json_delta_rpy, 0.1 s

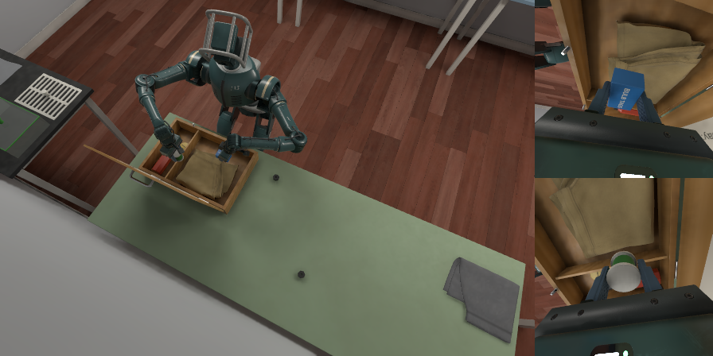R 522 -81 980, 1 0 -100, 100 0 1, 47. L 421 136 980, 0 -41 -91, 100 0 0, 44. Base. Camera 935 648 2235, -36 -19 -91, -43 90 -1

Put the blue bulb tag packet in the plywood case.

{"right": {"grip": 0.41}, "left": {"grip": 0.38}, "base": {"forward": 0.0, "left": -7.8, "turn_left": 0.0}}
